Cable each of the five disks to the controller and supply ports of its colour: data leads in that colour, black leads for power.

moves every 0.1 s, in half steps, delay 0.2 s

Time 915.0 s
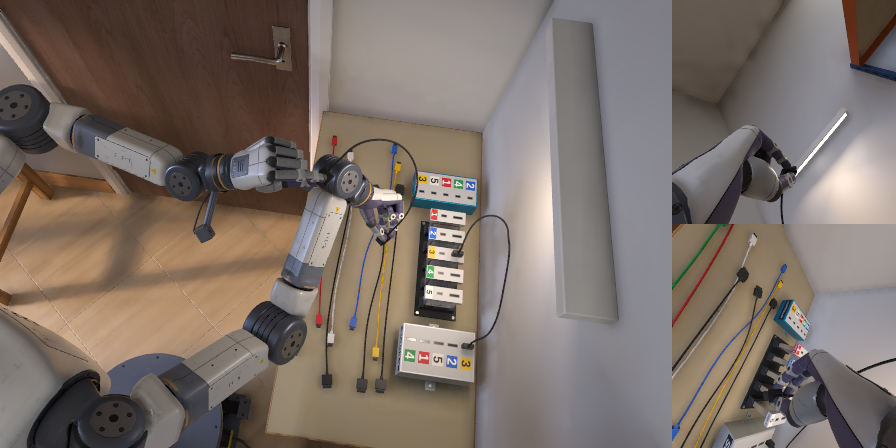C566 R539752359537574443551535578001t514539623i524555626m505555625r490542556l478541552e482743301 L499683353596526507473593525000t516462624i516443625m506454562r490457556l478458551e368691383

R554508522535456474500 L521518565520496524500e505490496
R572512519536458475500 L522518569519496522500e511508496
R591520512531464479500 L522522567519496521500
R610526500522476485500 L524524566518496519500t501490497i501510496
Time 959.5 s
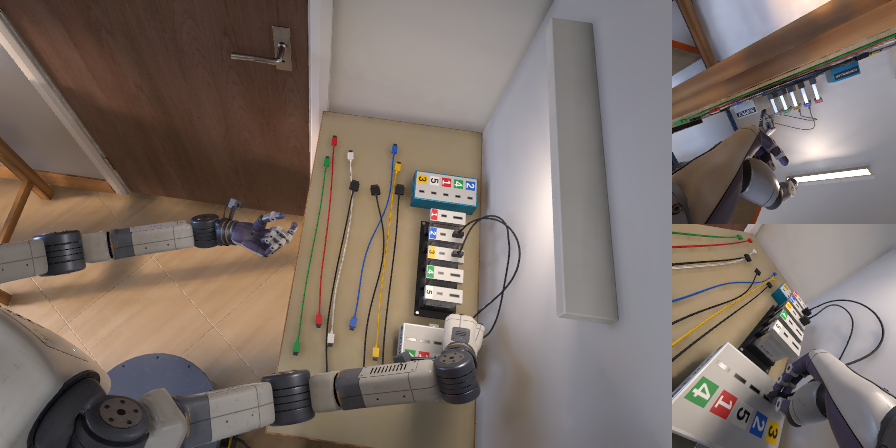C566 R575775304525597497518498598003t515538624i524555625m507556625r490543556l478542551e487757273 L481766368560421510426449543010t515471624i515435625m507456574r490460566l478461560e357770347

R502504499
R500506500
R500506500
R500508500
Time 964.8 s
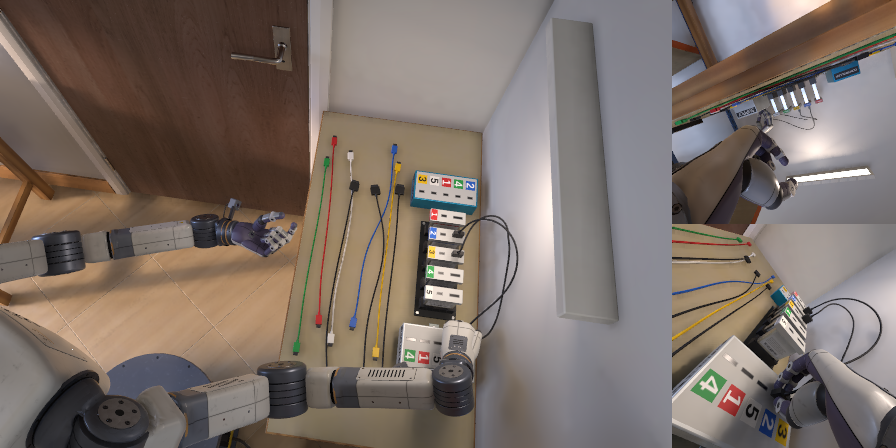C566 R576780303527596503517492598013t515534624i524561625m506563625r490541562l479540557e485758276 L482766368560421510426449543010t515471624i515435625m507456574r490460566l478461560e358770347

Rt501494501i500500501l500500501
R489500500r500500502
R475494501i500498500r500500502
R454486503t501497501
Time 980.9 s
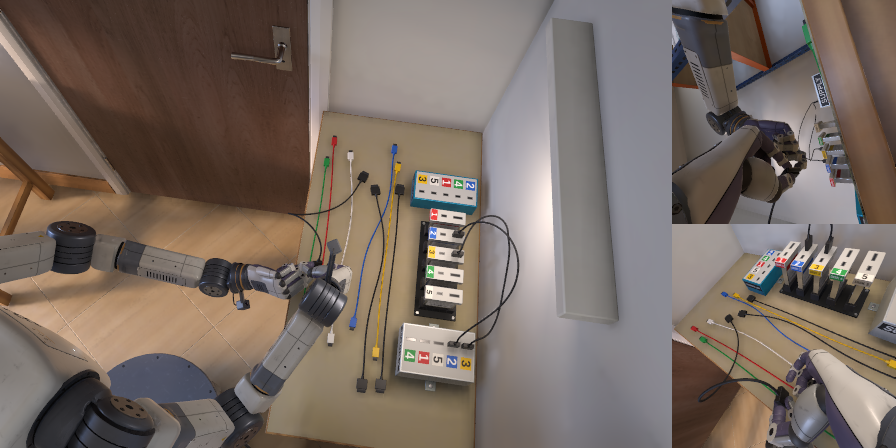C566 R501774344449567554585551517023t517520606i517572607m506543573r490540564l478540558e459778262 L496777344586501551455548575000t515463624i517445626m506455563r490457556l478458551e365765349

R490494431513496467500l501500501 L505478496489504498500e506486515
R477508436514496464500 L509458495479508495500e511480522
R471514447514496469500 L513442495470510495500e511480522
R474516461511498474500 L516432492463512493500e512478521
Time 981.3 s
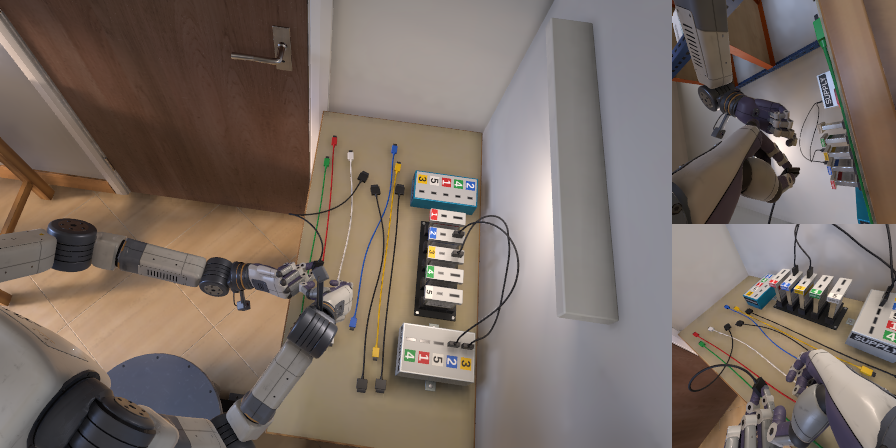C566 R500773331462571558592531523022t517521606i517572607m506543574r490540566l479539560e452781247 L497773343587504549457554573000t515463624i517445626m506455563r490457556l478458551e366763352

R478514472510498481500e449500436 L516422492458514491500e516470526
R487510484506498487500e473494453 L513416490455516490500t506478491i503522490e518468523
Re492496473 L513416490454516488500e518466525
L511414489454516488500e518466523
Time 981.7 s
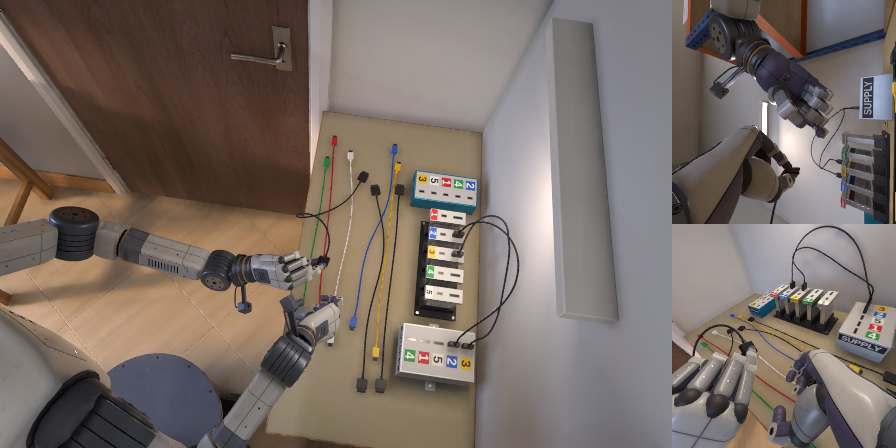C566 R496775325471573562595516526022t517521606i517572607m506543574r490540566l479539560e441782234 L500758341592511538467575558000t515463624i517445626m507455563r490457556l478458551e369758356

L507414491456516487500e518462525
R500500500 L505414490458518486500e517464521
L503412490458518486500e515470518
L498412490458516486500e515468518
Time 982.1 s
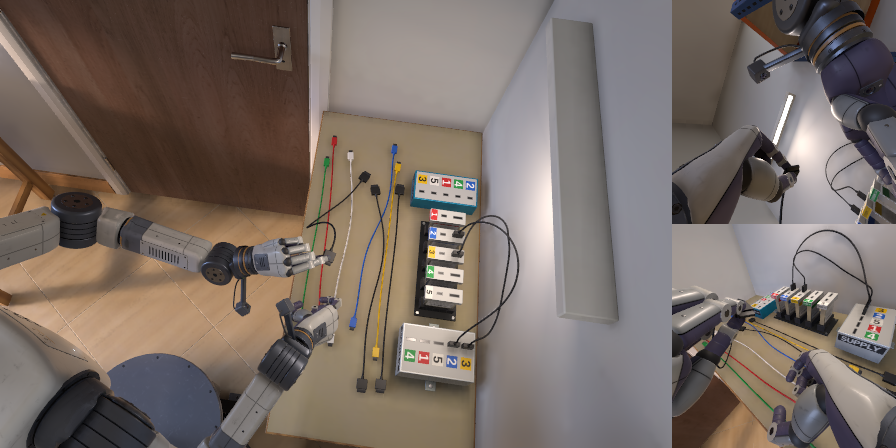C566 R496775325471573563595515526022t517521606i517572607m506543574r490540566l479539560e441781233 L502741338597513523480591535000t518463624i516445626m507455563r490457556l478458551e372750361

L495408491459516484500e515460522
L492408490461516483500t502478491e515458522
L487408490463516482500e514462518
L483408489463516482500e512466515
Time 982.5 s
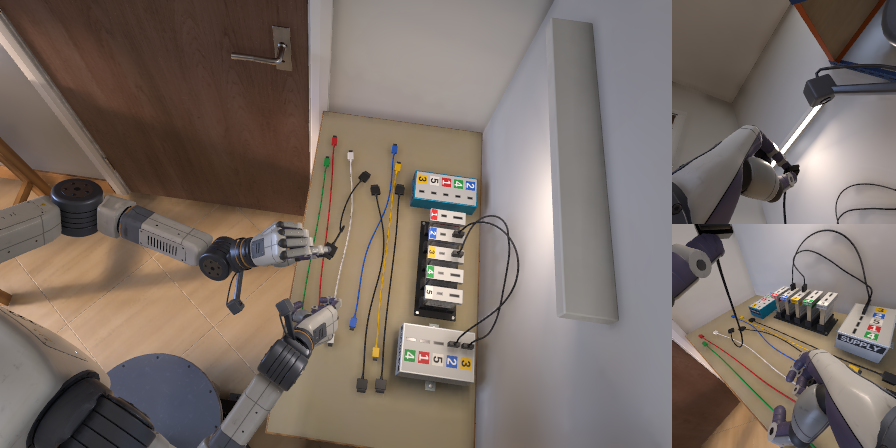C566 R496775325471573563595515526022t517521606i517572607m506543574r490540566l479539560e441781233 L502722336599507508492599509000t518463624i516445626m507455563r490457556l478458551e375743365

L479404491464514480500e512462515
L475404490466514479500e513460516
L472402487468514478500e512452519
L468408489472512479500t501478491e511452517
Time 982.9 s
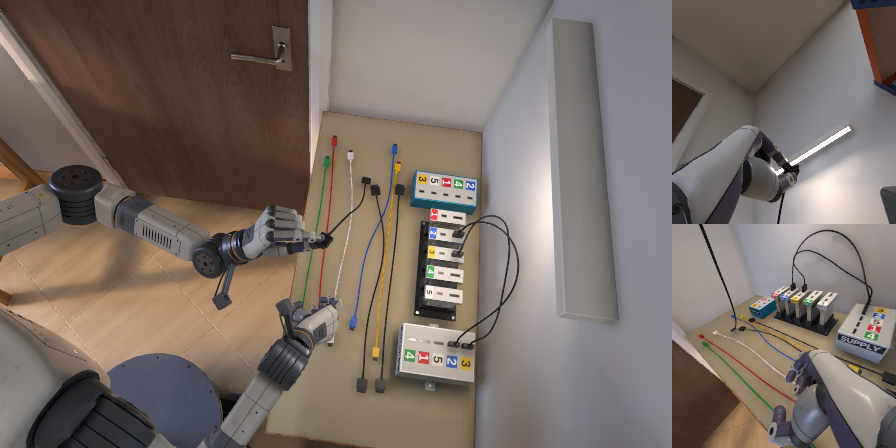C566 R496775325471573563595515526022t517521606i517572607m506543574r490540566l479539560e441781233 L498703333600495497505599484000t518463624i516445626m507455563r490457556l478458551e378735368

L468416489478510481500e510456513
L471434492481508484500e505472509
L476448494486506486500e506480504
L484468498490504491500e504482505
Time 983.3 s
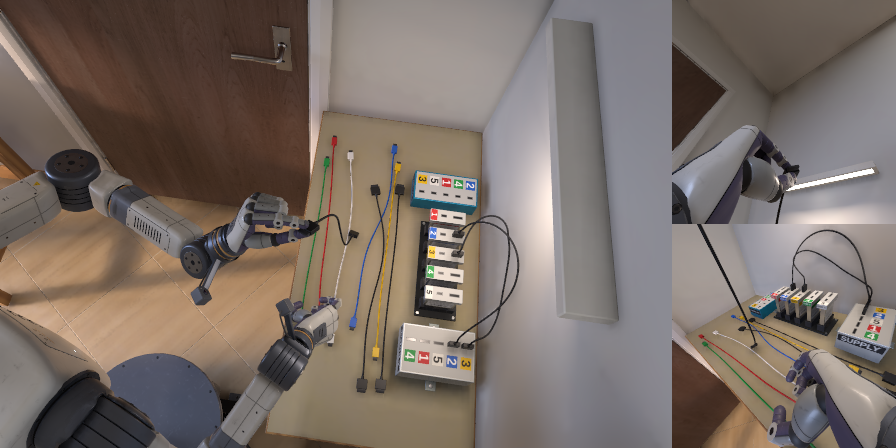C566 R496775325471573563595515526022t517521606i517572607m506543574r490540566l479539560e441782233 L491686331598481491515593466000t517463624i516445626m507455563r490457556l478458551e379727371

L493484498
hold
hold
hold
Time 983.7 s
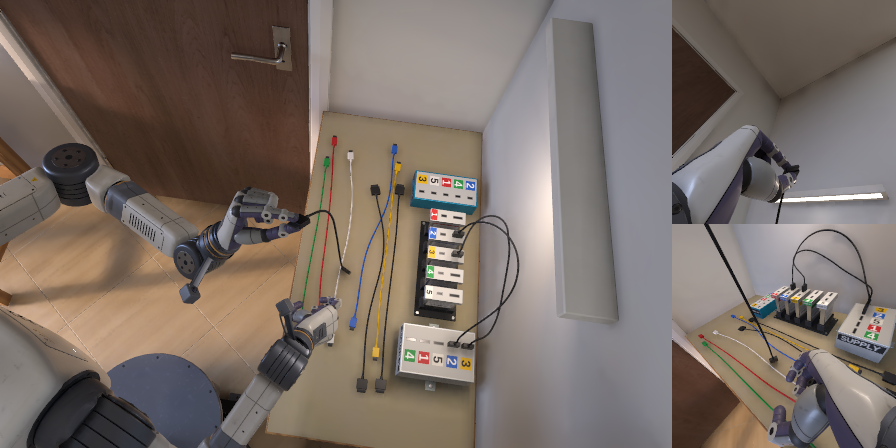C566 R496775325471573563595515526022t517521606i517572607m506543574r490540566l479539560e441782233 L489681331597477491518591462000t517463624i516445626m507455563r490457556l478458551e380725372

hold
Lt500478491
Ri500500501
Rt500498505i500504507m500500505
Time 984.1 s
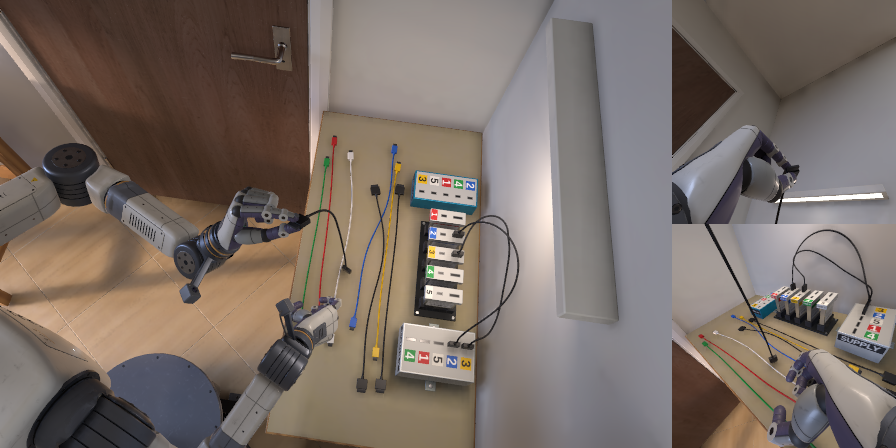C566 R496775325471573563595515526022t517521606i517572607m506543574r490540566l479539560e442782233 L489681331597477491518591462000t517463624i516445626m507455563r490457556l478458551e380725372

Rt501489514i501515515m499507525
Rt502477517i503526516m499532545
Rt498471511i504524509m500557543
Rt498478503i506516501
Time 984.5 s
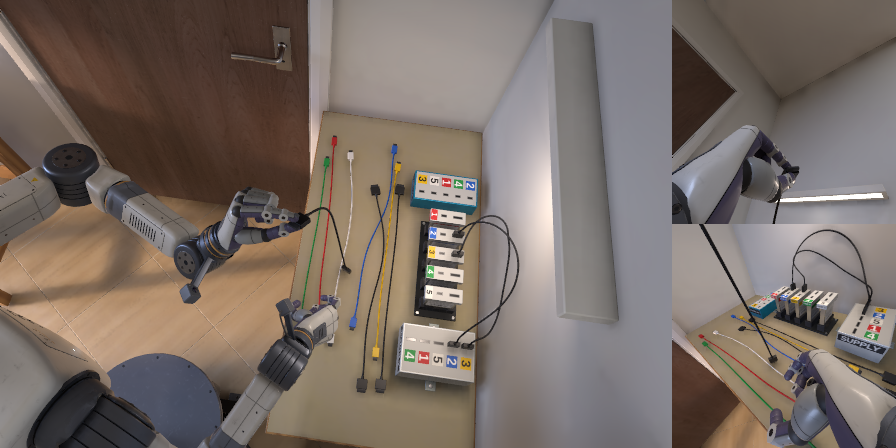C566 R496775325471573563595515526045t518510620i517589623m505550601r490540566l479539560e442782233 L489681331597477491518591462000t515463624i516445626m507455563r490457556l478458551e380725372

Rt497489499i505507499m502534505
Rt499496499
Ri501501500
Rm500502500
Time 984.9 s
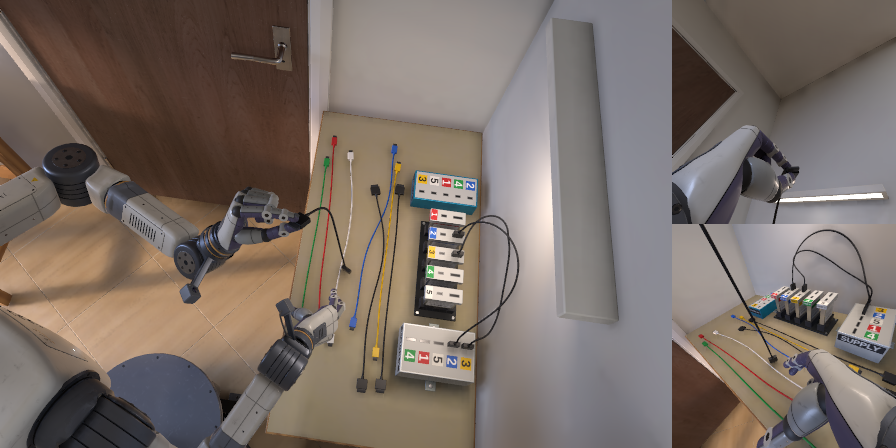C566 R496775325471573563595515526096t515488623i524606624m506604625r490540566l479539560e442782233 L489681331597477491518591462000t515463624i516445626m507455563r490457556l478458551e380725372

hold
hold
hold
R499506503499496492500t500505501i500496501m500495500
R498512507498492484500t500512501i500488501m500488500
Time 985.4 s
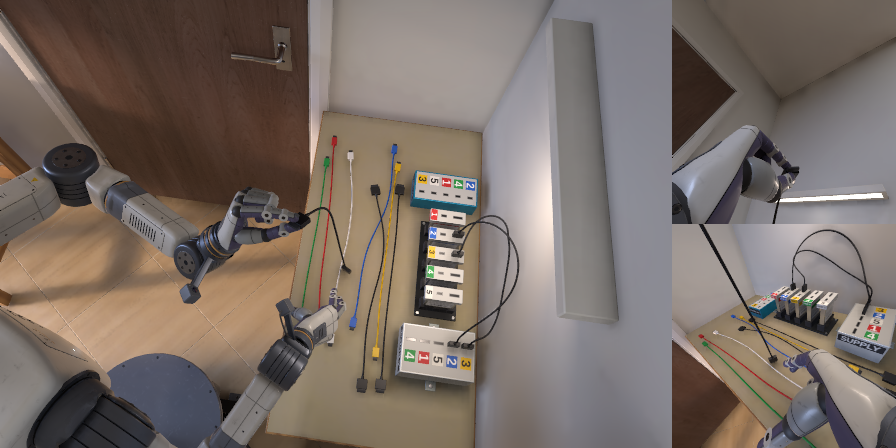C566 R496775325471573563595515526096t515488623i524606624m506606625r490540566l479539560e442782233 L489681331597477491518591462000t515463624i516445626m507455563r490457556l478458551e380725372

R500520511494488474500t500513501i500487501m500488500
R501526513491484467500t500513500i500489500m500488500
R500528517491480461500t500512500i500489500m500488500
R498528518490478457500t500513500i500489500m500488500
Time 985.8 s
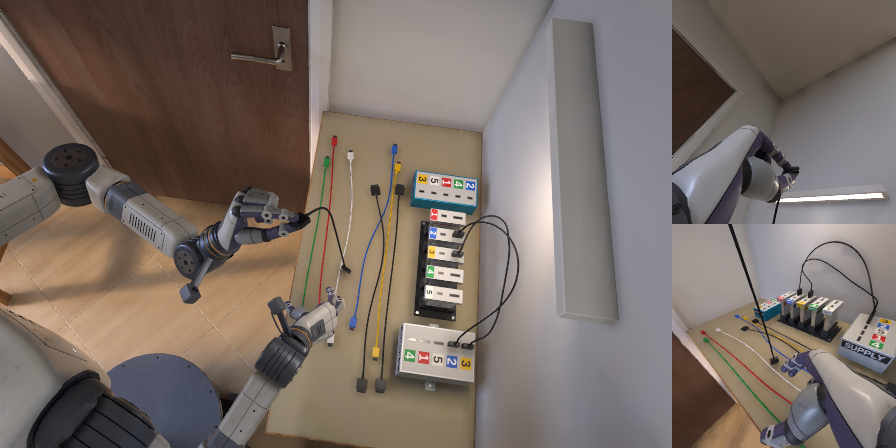C566 R496779327479579558594501533076t515502624i524592626m506593625r490540566l479539560e441781230 L489681331597477491518591462000t515463624i516445626m507455563r490457556l478458551e380725372

R498528518488478458500t500514500i500489500m500488500
R499528520488480458500t500512500i500489500m500488500
R500528522485480456500t500510500i500488500m500488500
R498524522485480456500t500501500i500498500m500498500
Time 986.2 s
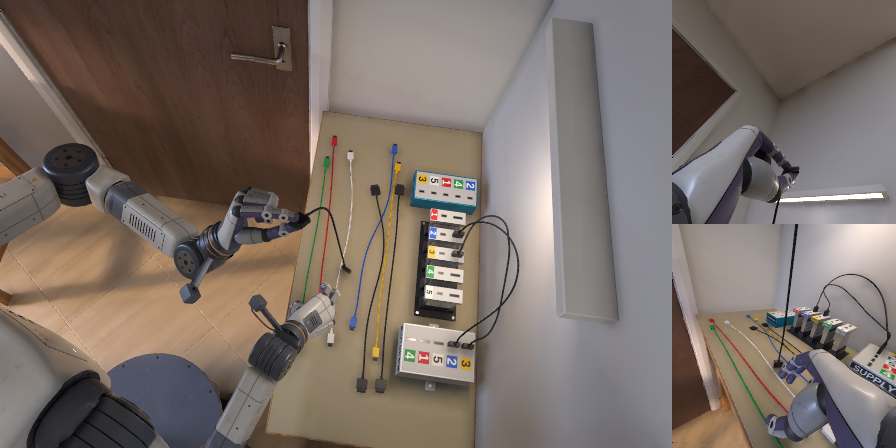C566 R497785330496587548585478548045t515518624i524578626m506577625r490540566l479539560e442780226 L489681331597477491518591462000t515463624i516445626m507455563r490457556l478458551e380725372

R500522522483480457500t501510498i499494499m500495498r500500498l500500498
R501522523483482457500t500499500i500498500m500498500r500500499l500499500
R501520525480484459500t500509499i500492499m500493499r500500499l500500499
R501516530478484459500t499499501i501499500m500499501r500500501l500500501
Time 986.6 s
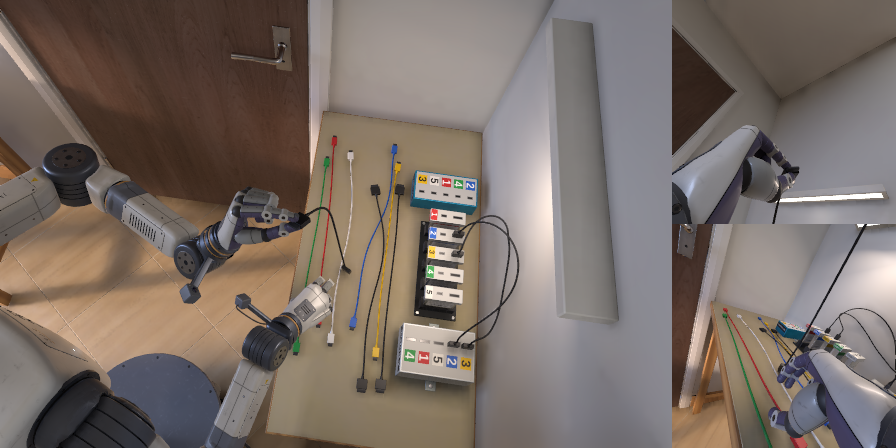C566 R498790334517591538568461562030t516525624i523570625m506570624r490540565l479539559e444779226 L489681331597477491518591462000t515463624i516445626m507455563r490457556l478458551e380725372

R504510533474486461500t500509498i500496499m500497499r500500499l500501500
R505506535472490461500t500497501i500502501m500502501r500500501l500500501
R506496538469496465500i500502500
R506488543464504469500
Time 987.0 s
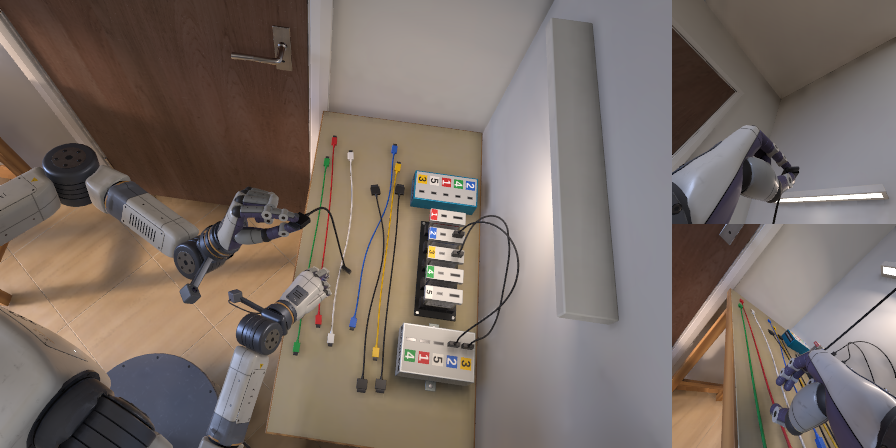C566 R499793340539589525550457575023t515529623i524567625m506567625r490540565l479539559e447780232 L489681331597477491518591462000t515463624i516445626m507455563r490457556l478458551e380725372

R509476546462510474500t500498500i500501500
R512472547461516477500
R519472544460518479500
R524478540460520479500e530482604
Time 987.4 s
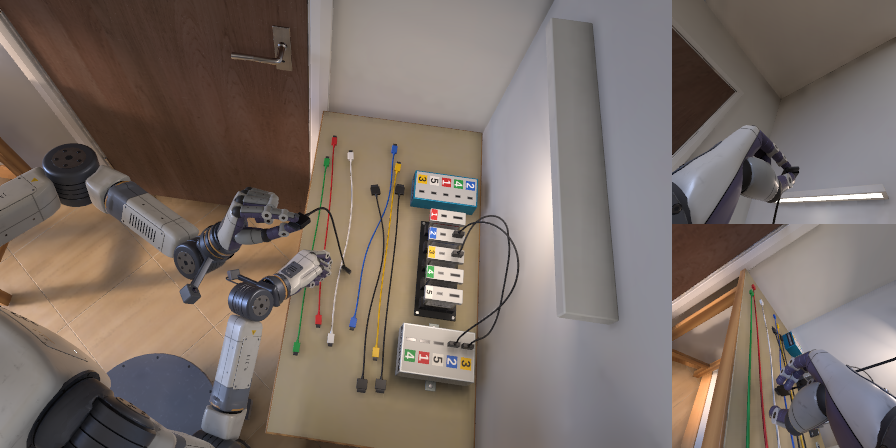C566 R502789348556583500547469583030t515524624i524569625m506569626r490540566l479539560e450782250 L489681331597477491518591462000t515463624i516445626m507455563r490457556l478458551e380725372

R535492529465518481500e537478580
R542506520473514485500
R539520506484508491500
R529520497492504497500
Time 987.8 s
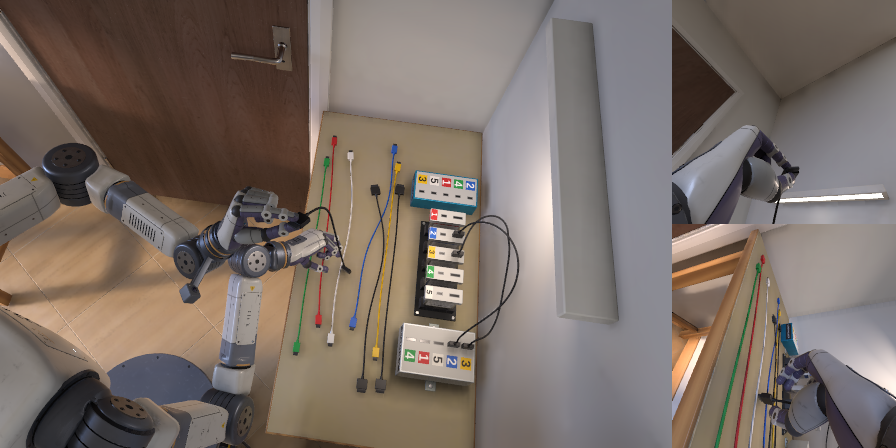C566 R509786353564572473554483582030t515524624i524569625m506569626r490540566l479539560e456779267 L489682331597477491518591462000t515463624i516445626m507455563r490457556l478458551e380725372

R517516493
hold
hold
hold
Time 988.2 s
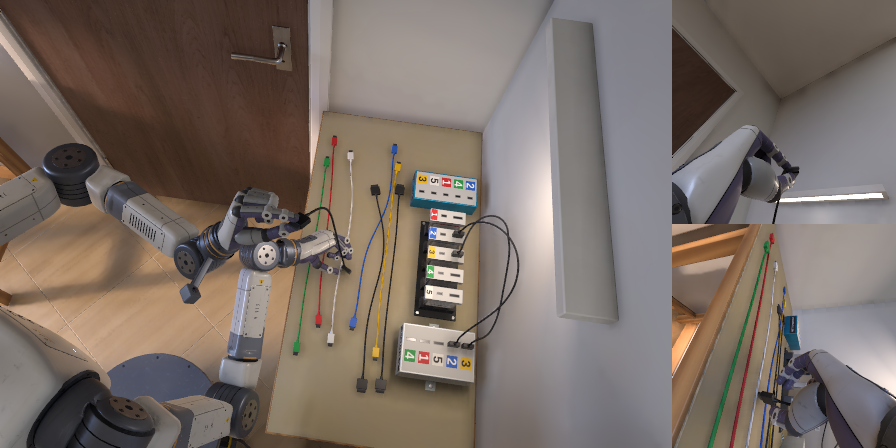C566 R513789352565570469555485582030t515524624i524569625m506569626r490540566l479539560e457778268 L489681331597477491518591462000t515463624i516445626m507455563r490457556l478458551e380725372

hold
hold
R507508495503502497500t500505500i500495500m500494500
R514516492503502492500
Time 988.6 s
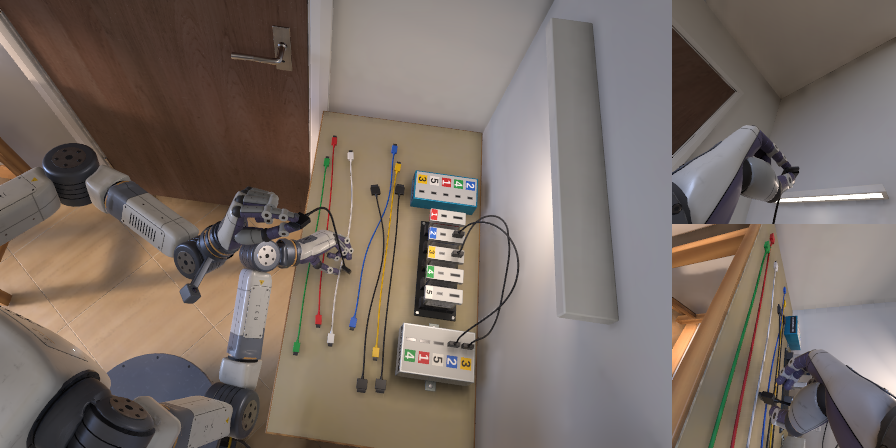C566 R513789352565570469555485582030t515524624i524569625m506569626r490540566l479539560e457778268 L489681331597477491518591462000t515463624i516445626m507455563r490457556l478458551e380725372

R518520491504502494500t500505500i500495500 Lt503479491
R516516492503502497500t500506499i500497499m500497499r500500499l500500499
R510510494t500503500i500495500m500495500r499500500l501500500
R504506499t500503500i500495500m500495500r499500500
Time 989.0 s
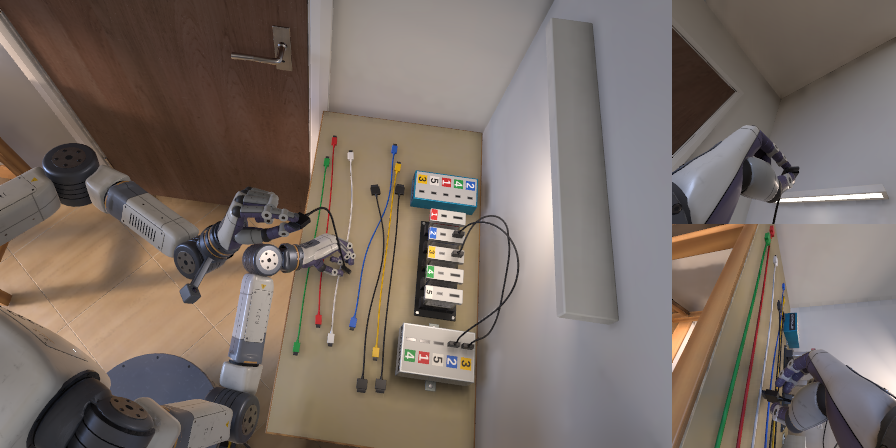C566 R516792351567568470556481581018t515530624i524564625m506563625r490540566l478539560e457778265 L489681331597477491518591462000t515463624i516445626m507455563r490457556l478458551e380725372

Rt500502500m500495500r500500501
Rt500503500i500495500m500494500
Rt500504500i500495500m500495500
Ri500495500m500495500
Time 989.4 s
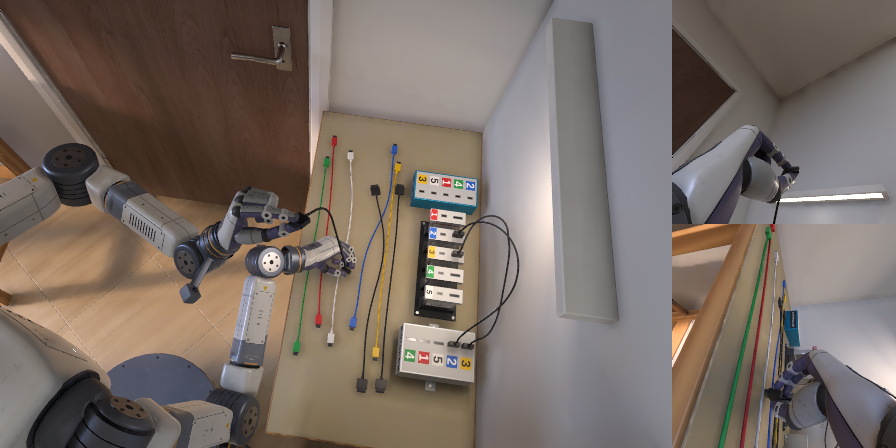C566 R517793350567568470556481580009t515534624i524558625m506557625r490540566l479539560e457778265 L489681331597477491518591462000t515463624i516445626m507455563r490457556l478458551e380725372

Rt500501500m500498499
Rt501512497i499494498m499493497r500500498l500500499
R500500500t502522492i497490495m499489494r500500497l500500497
R500496500t503528488i497487494m499487493 L499500498502500499500
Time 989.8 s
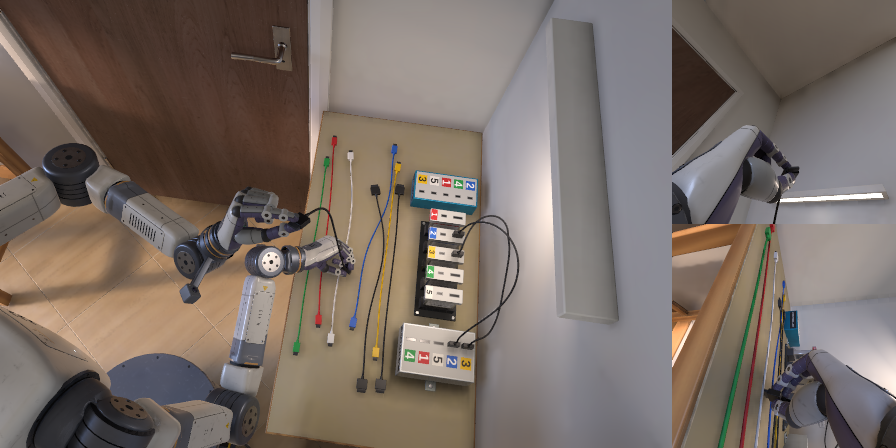C566 R516793350567568470556481580005t515534625i524555626m506554626r490540566l479539560e457778265 L489681331597477491518591462000t515463624i516445626m507455563r490457556l478458551e380725372

R500480500t503528488i497486494m499486493r500500497l501500497 L494504496506500500500
R502460499498500501500r500500497l501501497 L486510492513498499500
R507436497493504503500r500500497 L477516492522496500500
R513418495484506504500r500500497l500500498 L474520489528496500500
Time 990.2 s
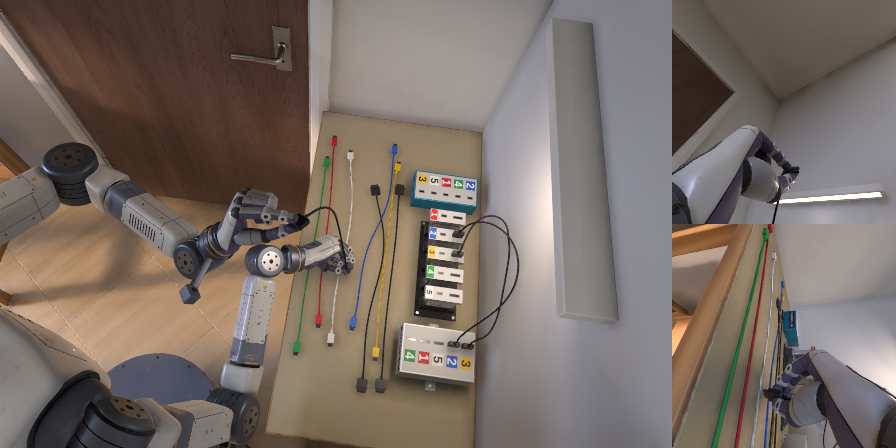C566 R517789350567568469556481581003t516536624i525554625m509554626r490540562l479539556e458778266 L488682330597477490518592466000t515463624i516445626m507455563r490457556l478458551e379725373

R523406493473510508500i496488495r500500497l500500498 L472524487536496499500
R534402489462516513500 L472528487540494499500
R544410485455520516500 L475532490543492500500e470470527
R545420484451518517500t502528488i496486494m496485492r500501498l500501498 L481532495542492503500
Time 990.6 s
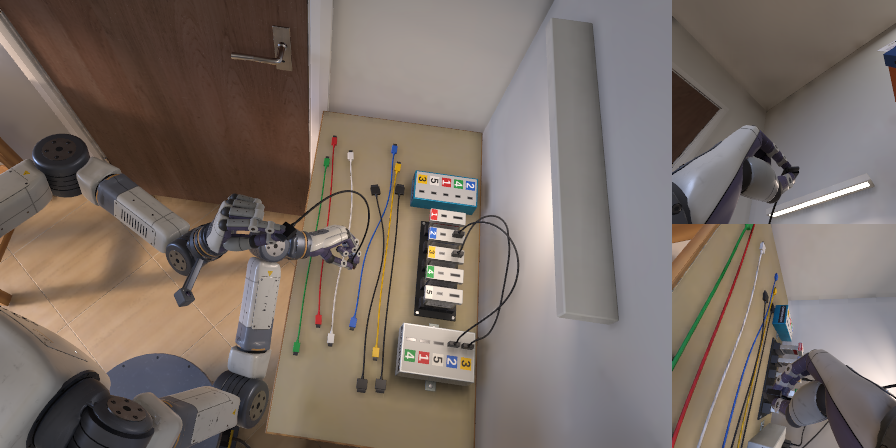C566 R521771348560565454562498578003t516536624i524554625m509554626r490540559l479540553e464772278 L482687328597479489520597489000t515463624i516445626m507455563r490457556l478458551e373722377

R548424481452508519500 L486532497545490504500
R550426480459496520500 L492532501545490504500
R544438485476474520500t503524490i497487495m499487493r499501499l500501499 L499532503543488505500
R532452490493454522500t503520492i497489495m500489494 L504532505543488505500e488462513
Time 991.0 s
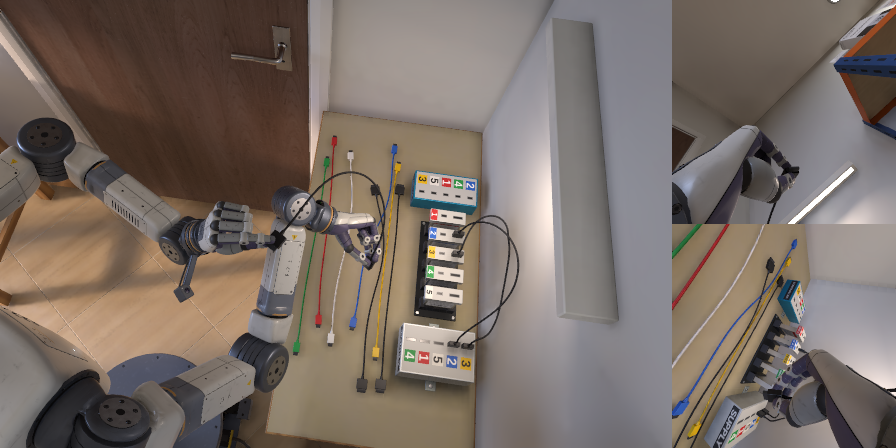C566 R530755344549553431565531570001t514537624i524554626m505553626r490541557l478541551e474759291 L479694327598484490518596520000t515463624i516445626m507455563r490457556l478458551e368716382

R521466494510444520500t503523491i497487495m500488494r500502499 L507532508543488505500
R516474496517442517500t503525489i497486494m500486493e523510455 L511532511543486507500
R510482498521444515500t503527488i497485494m499486492 L517532515542484507500
R510486498523446515500 L522532517541484506500
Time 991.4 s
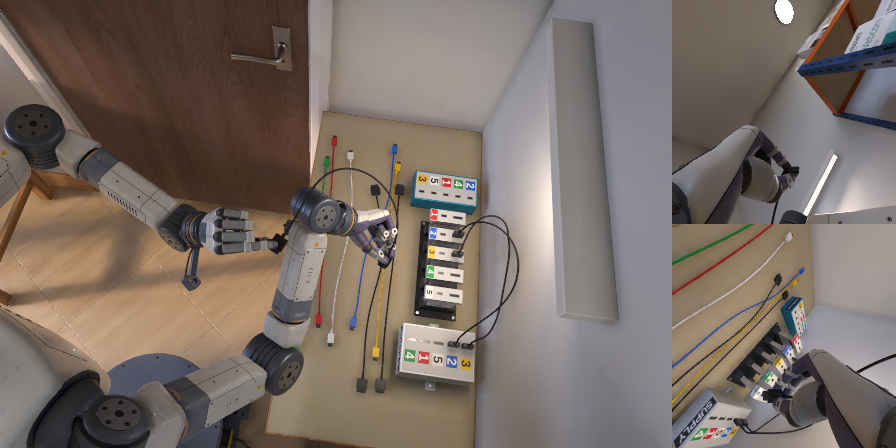C566 R535748343562562452532536588001t515537624i525554626m506553626r490542556l478542551e480758286 L480701329599490495511586549000t515463624i516445626m507455563r490457556l478458551e366709384

R508492499525448514500m499485492r499501500 L524532518539484506500
R509494501525450514500 L526530518537484507500
R506494500522456513500 L524526518533486507500e511480496
R504496500519464510500e501506480 L522522517526488505500e511480496
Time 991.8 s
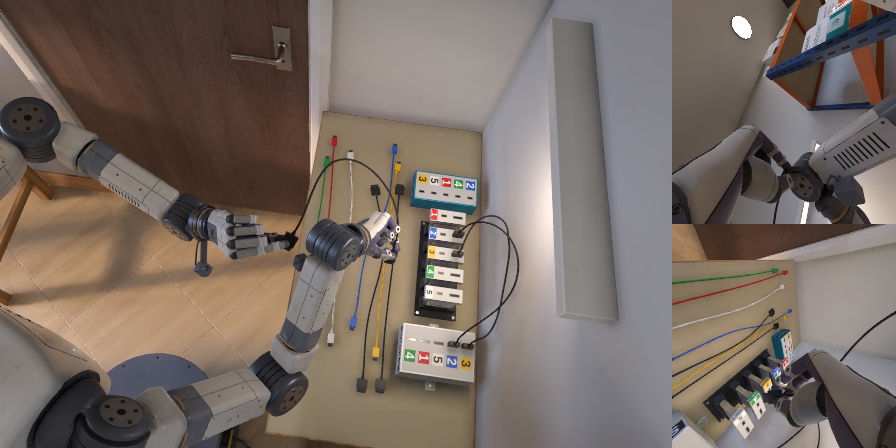C566 R537746344567573487495522598000t513538624i526553626m504553626r490543556l478542551e481761278 L485707333600494504501570572000t515463624i516445626m507455563r490457556l478458551e366705384

R503498501516476507500 L516516513519492504500
R503500501510484505500 L512512508512494504500
R503496501505492502500 L507504506
L503502501502498499500
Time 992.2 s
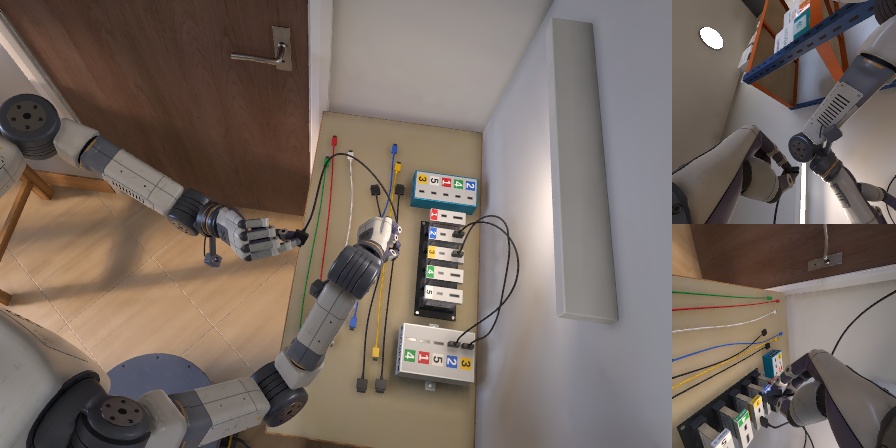C566 R538745345564577509475510596000t514538624i526553626m504553627r490543556l478541551e481762275 L489711336599495510495558581000t515463624i516445626m507455563r490457556l478458551e368702384

hold
hold
hold
hold
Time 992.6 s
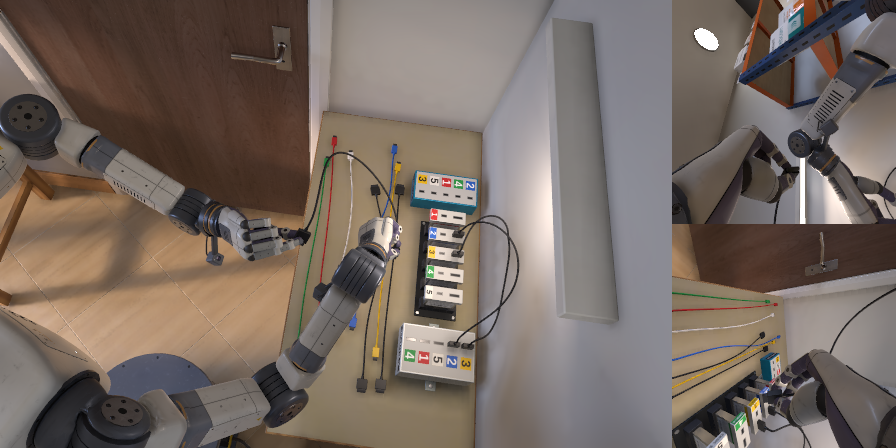C566 R538745345563577510474509596000t514538624i526553626m504553627r490543556l478541551e482762274 L489711336599495511494558581000t515463624i516445626m507455563r490457556l478458551e368702383

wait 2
Re487504516
Re474508534
Re470508539
hold
R500502500
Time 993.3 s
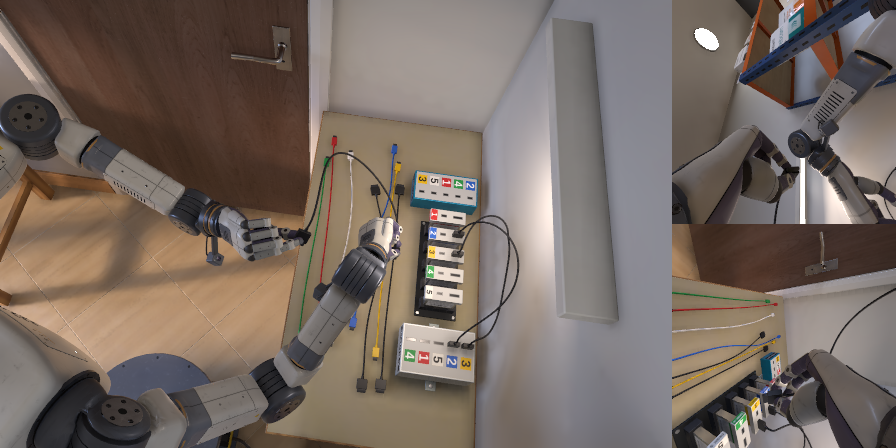C566 R538745345563577510474509596000t514538624i526553626m504553627r490543556l478541551e478763279 L489711336599495511494558581000t515463624i516445626m507455563r490457556l478458551e368703383

hold
hold
hold
hold
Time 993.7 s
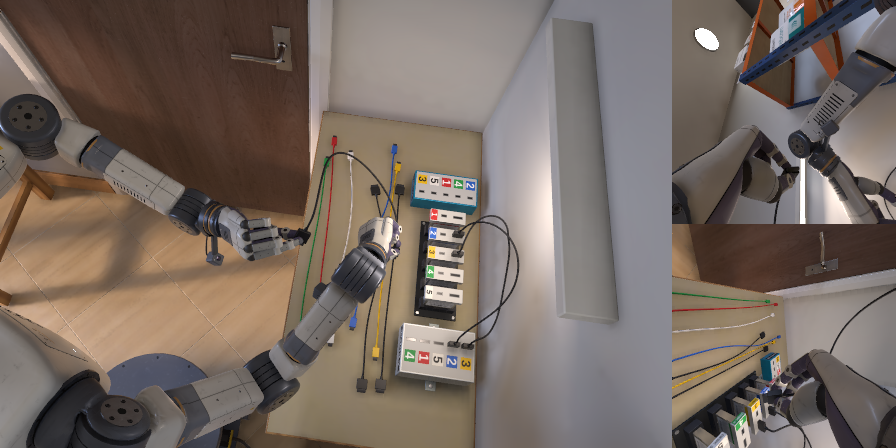C566 R538745345563577510474509596000t514538624i526553626m504553627r490543556l478541551e477763280 L489711336599495511494558581000t515463624i516445626m507455563r490457556l478458551e368702384

R516504492507504497500
R536512482517508493500
R556520472526514490500e475528473
R569526467532520488500
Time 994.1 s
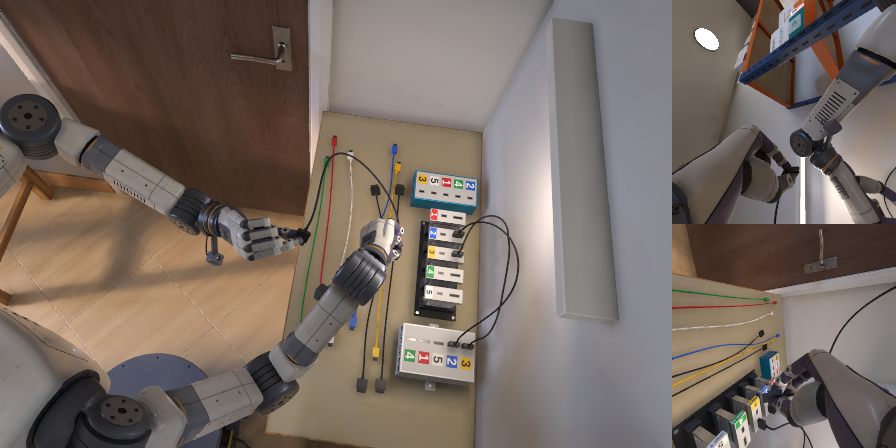C566 R541746344565575512476505597000t514538624i526553626m504553627r490543556l478541551e476764278 L489711336599495511494558581000t515463624i516445626m507455563r490457556l478458551e368702384

R578532463537522486500
R585536458541524484500
R587540458543526483500e459530477
R583544459540524482500e464524484
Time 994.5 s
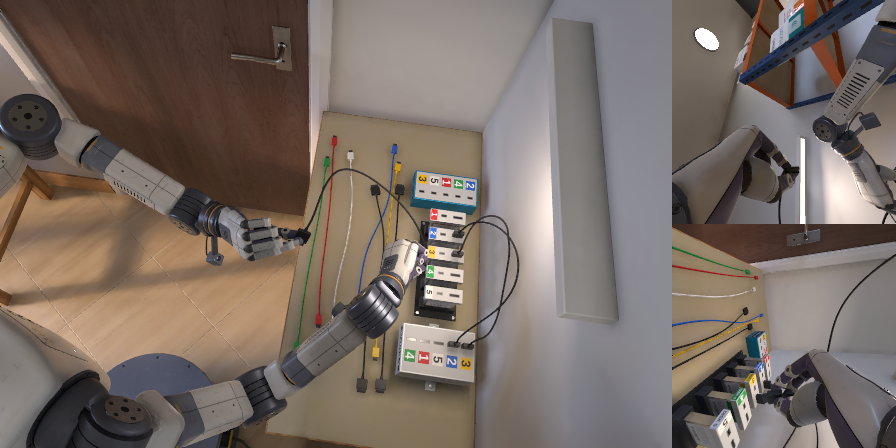C566 R557752337574565519490482598000t513538624i526553626m504553627r490543556l478541551e469771272 L489711336599495511494558581000t515463624i516445626m507455563r490457556l478458551e368702384

R569544467533520485500
R556540474525518488500
R537536484519512493500
R522532489511506496500
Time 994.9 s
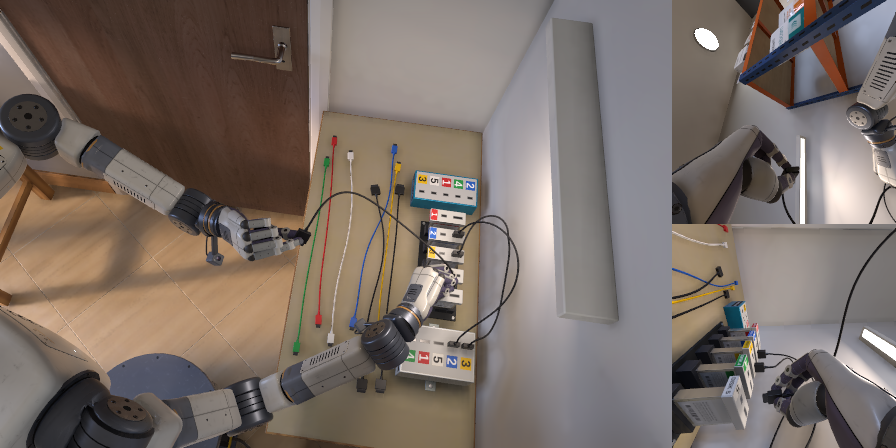C566 R572760329583552521501460592000t513538624i526553626m504553627r490543556l478541551e464775269 L489711336599495511494558581000t515463624i516445626m507455563r490457556l478458551e368702384

R509520495
R502506499501502497500
hold
R499500503500500500500
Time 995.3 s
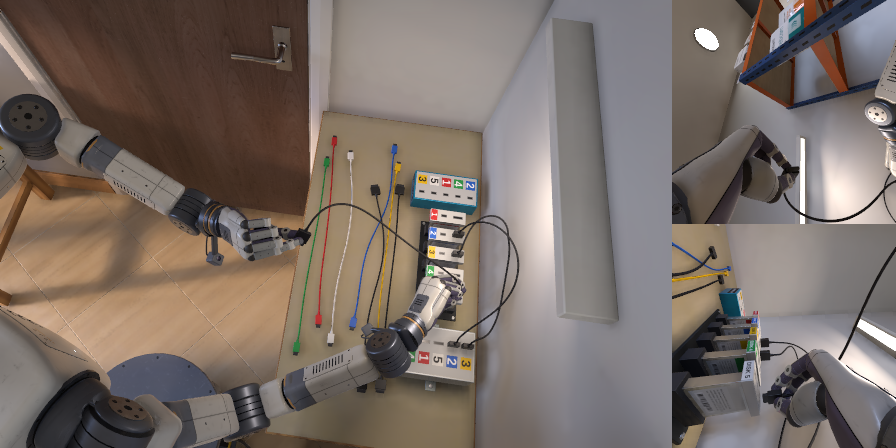C566 R575764328585549521503455589000t513538624i526553626m504553627r490543556l478541551e463775267 L489711336599495511494558581000t515463624i516445626m507455563r490457556l478458551e368702384

R500500500
hold
hold
R501500502498500501500
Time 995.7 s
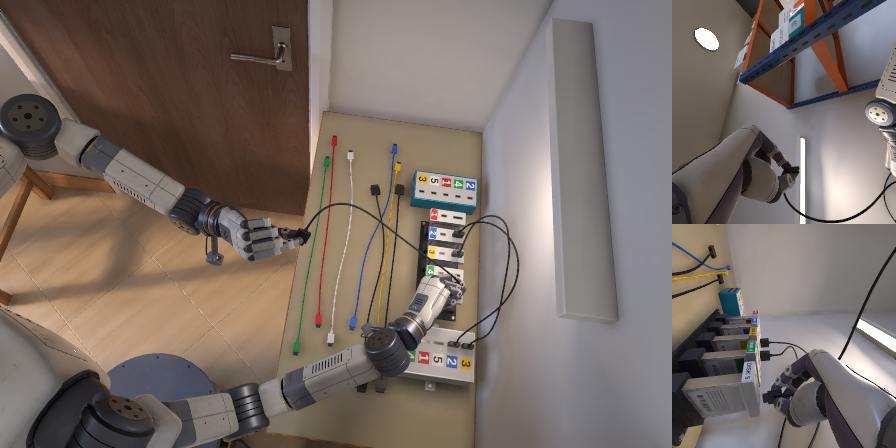C566 R575764328585549521503455589000t513538624i526553626m504553627r490543556l478541551e463775267 L489711336599495511494558581000t515463624i516445626m507455563r490457556l478458551e368702383

R499502503
hold
R500504500
R500504500
R500506500
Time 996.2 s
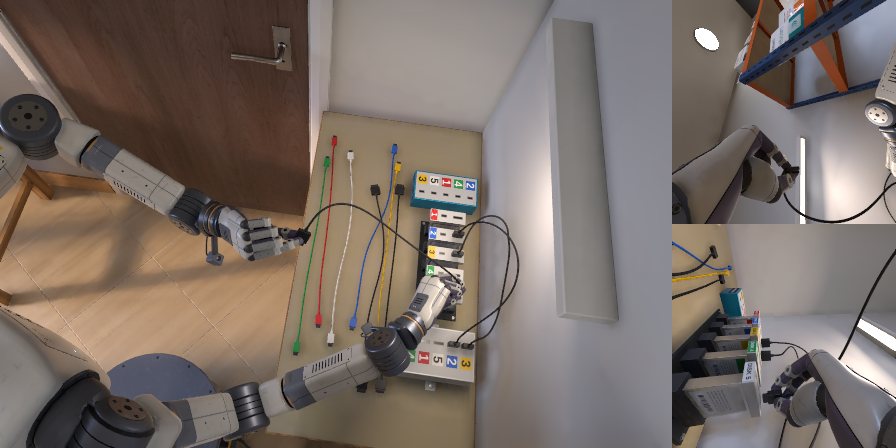C566 R574764328584549521503456590000t513538624i526553626m504553627r490543556l478541551e463775267 L489711336599495511494558581000t515463624i516445626m507455563r490457556l478458551e368702383

R500508500
R500510500
R500512500
R502514499
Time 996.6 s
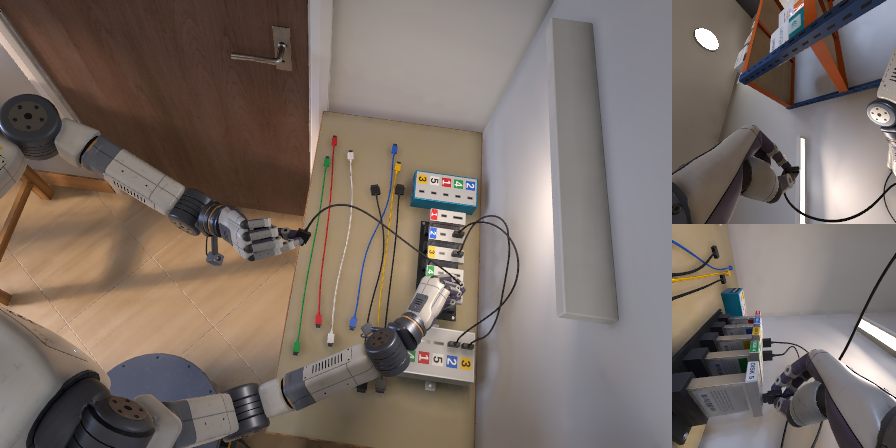C566 R575765328584549521503456590000t513538624i526553626m504553627r490543556l478541551e463775267 L489711336599495511494558581000t515463624i516445626m507455563r490457556l478458551e368702383

hold
hold
hold
hold
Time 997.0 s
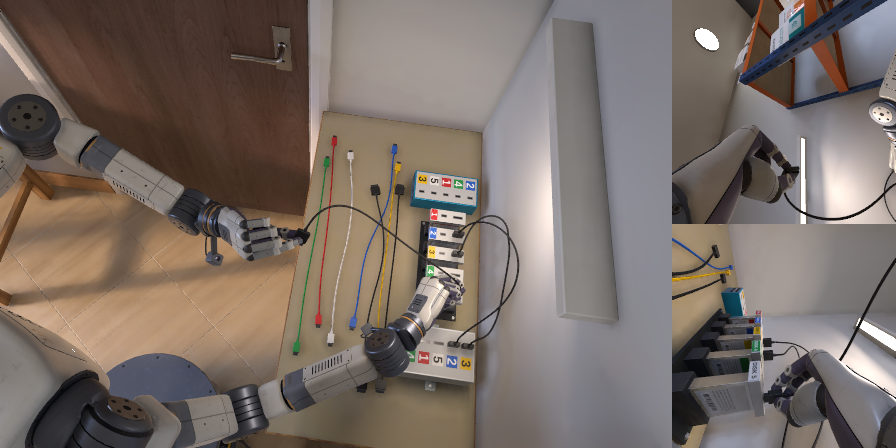C566 R575766328585549521503455589000t513538624i526553626m504554627r490543556l478541551e463776266 L489711336599495511494558581000t515463624i516445626m507455563r490457556l478458551e368702383

hold
R500512500t506531485i493484493m501482489
R501514497t506532484i493483492m501481488
Rt507532484
R502514499t507532484i498480491
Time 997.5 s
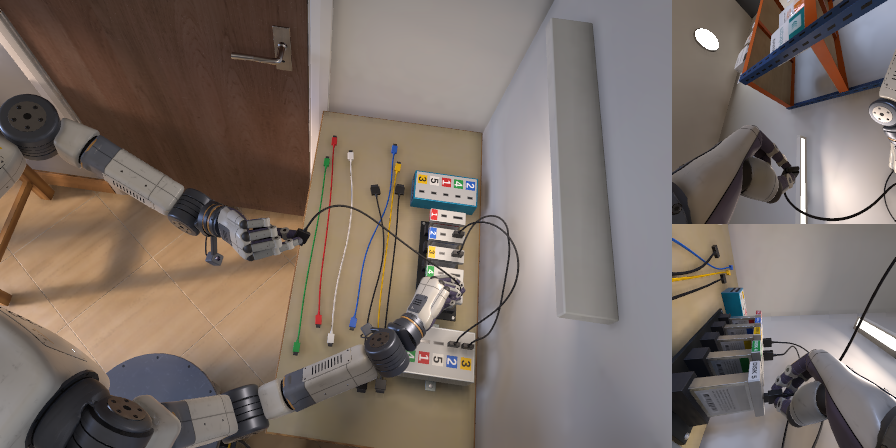C566 R574766328585549521503456590000t512539623i521555626m505554627r490543556l478541551e463776266 L489711336599495511494558581000t515463624i516445626m507455563r490457556l478458551e368702383

R501526497m499480488e494504502
R502538495
R503548492i490483492
R503560490
